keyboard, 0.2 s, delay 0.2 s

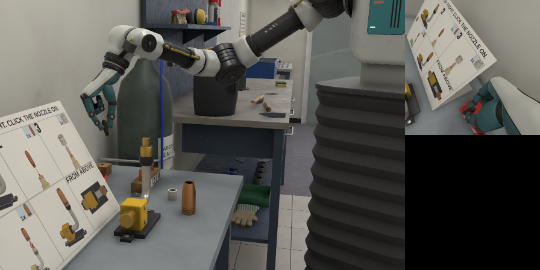R -241 235 1109, 23 97 -10, -90 17 -39, 0, tips 13 36 124, 16 57 126, 6 45 63, -11 43 56, -22 41 51. Base. Camera 1256, 0 23 97, 100 -2 0

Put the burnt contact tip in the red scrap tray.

> a20 f16 w17 k4 e15 j3
